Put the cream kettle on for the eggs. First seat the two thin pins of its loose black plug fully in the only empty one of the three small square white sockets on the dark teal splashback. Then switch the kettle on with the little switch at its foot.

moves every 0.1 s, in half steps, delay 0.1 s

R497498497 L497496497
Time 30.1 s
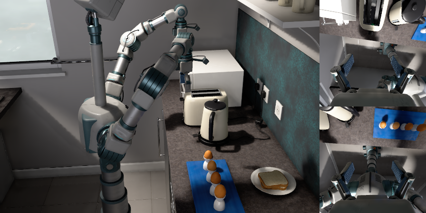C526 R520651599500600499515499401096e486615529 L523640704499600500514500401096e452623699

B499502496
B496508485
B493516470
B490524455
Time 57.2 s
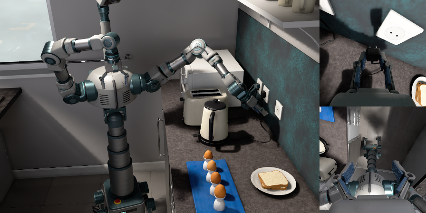C526 R439651609499600500404499472096e365615634 L630717658573568505529476407035e548639711

L504476483522518479500
L504478483522518479500e504508483
L504478483521518477500e508514490
L505480487517514478500e505510485
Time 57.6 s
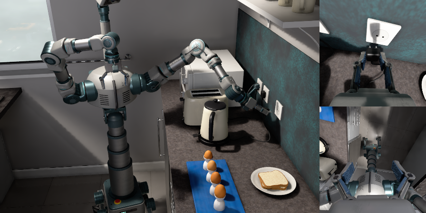C526 R439651609499600500404499472096e365615634 L632713654583555504512489401035e546638705

L504480489516510480500e507512486
L500484492513508485500e509514496
L499488496508506490500e510514500
Le508510500
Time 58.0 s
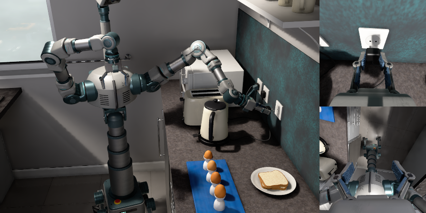C526 R439651609499600500404499472096e365615634 L633710651590543503504499400035e547639704

hold
L496494501
hold
hold
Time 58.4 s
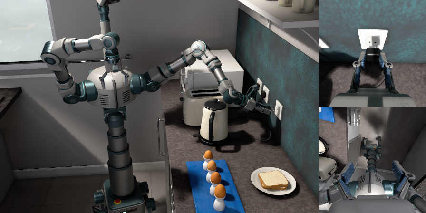C526 R439651609499600500404499472096e365615634 L633710651591542503503500400035e548640704

hold
L499496502
hold
L499496502
hold
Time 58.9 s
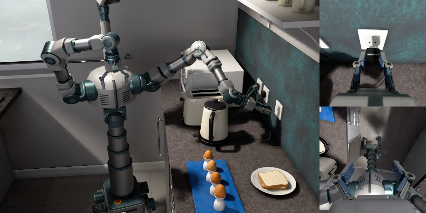C526 R439651609499600500404499472096e365615634 L633710651591542503503500400035e548640704

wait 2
L507498504
L518502506500502498500
L520502506
L515498505
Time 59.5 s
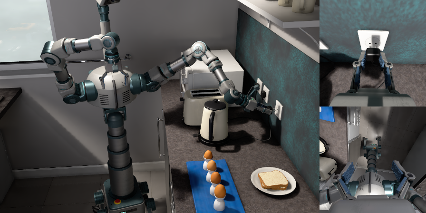C526 R439651609499600500404499472096e365615634 L636711651591542502502500400035e549641705

L511494504
L511494502
L511494502
L513492503
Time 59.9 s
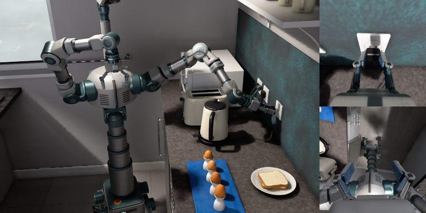C526 R439651609499600500404499472096e365615634 L639711651591542502502500400035e550643705

hold
L503492503501500496500
hold
hold
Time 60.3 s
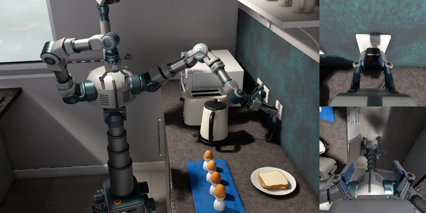C526 R439651609499600500404499472096e365615634 L641712651590543501502500400035e551644705

L511494504
L521494501
L530496503e506516480
L533498503
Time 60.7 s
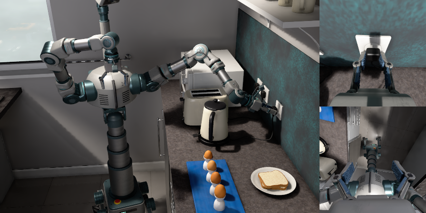C526 R439651609500600500404499472096e365615634 L642711651590543501502499400035e551645704

L538500504
L540500503
L536502504
hold
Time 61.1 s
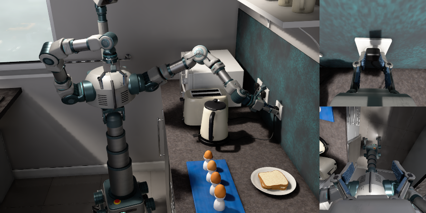C526 R437651609500600500404500472096e365615634 L644711651590544502502499400035e552647703

hold
hold
L544502504
L552504504
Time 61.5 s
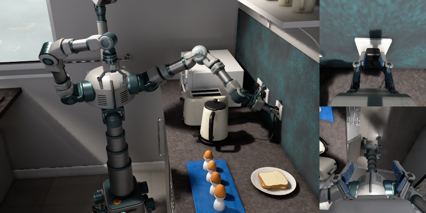C526 R437651609500600500404500472096e366615634 L644711651590544502502500400035e552648703

L554504504
hold
hold
hold
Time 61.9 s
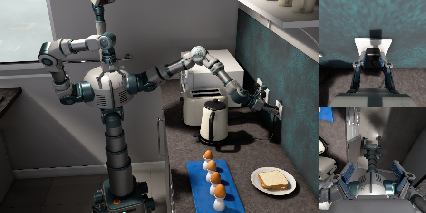C526 R436651609500600500404500472096e367615634 L644711651590544502502500400035e553649702

L517512502500500502500
hold
hold
hold
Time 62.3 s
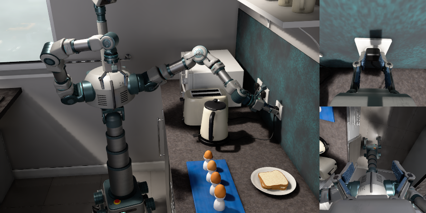C526 R439651610499600500404499472096e368615634 L644711651590544502502500400035e553648703

hold
L525514502501500498500
L527516502501502496500
L521514503
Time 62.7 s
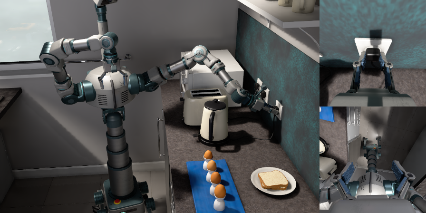C526 R437651609500600500404500472096e366615633 L644711651590544502502500400035e552648703

L515514503501502496500
hold
hold
L515512503
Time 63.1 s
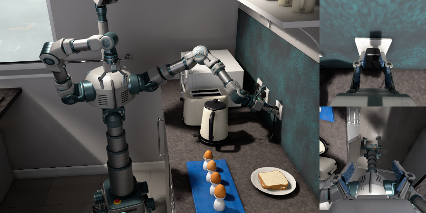C526 R438651609500600500404500472096e366615633 L644711651590543502502500400035e552648703

hold
L515512503502502500519
hold
hold
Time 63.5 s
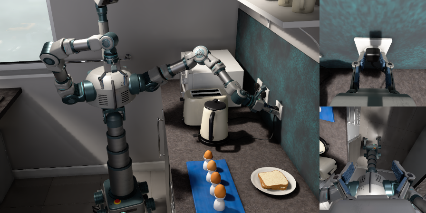C526 R438651609500600500404500472096e366615634 L645713651590543502502500400044e552648703

hold
L499496502
L484486502
L467472501e487474505
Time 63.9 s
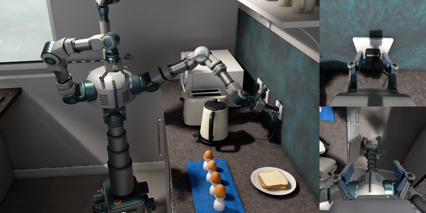C526 R439651609499600500404499472096e365615634 L645713651590543502502501400053e553648703

L455462500e481464506
L453460501e481468506
L469472499
L488488501
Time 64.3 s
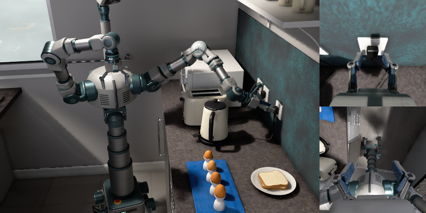C526 R439651609499600500404499472096e365615634 L637707651591542501501500400054e549641705

hold
hold
hold
L497496503
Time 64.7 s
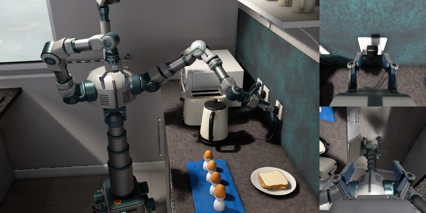C526 R439651609499600500404499472096e365615634 L637706651590543502502501400054e548640706

hold
L494496501
hold
hold
hold
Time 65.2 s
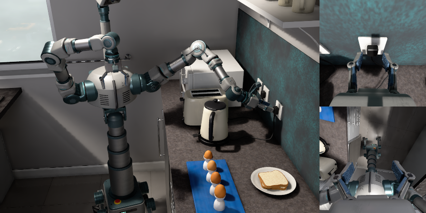C526 R439651609499600500404499472096e365615634 L637706651591542502502501400054e548640706

L474492485498498509500
L450488469496496517500
L428482457494494526500e496496501
L415478452493494532460e499496502
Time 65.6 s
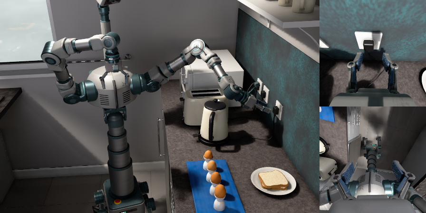C526 R439651609499600500404499472096e365615634 L630705646586550503504499400054e547638705

L407476454494494534460
L402474459492492535460
L399474464492492535463
L398472468494494534500e502504501
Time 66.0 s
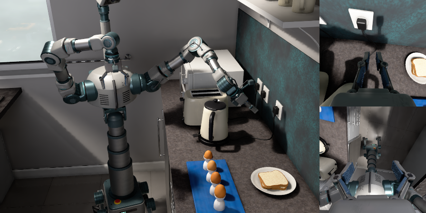C526 R439651609499600500404499472096e365615634 L609701636571571503510495401007e545635705

L398474474494494534500e505506505
L397474483493494532500
L394474487495494530500
L391478492497494530500
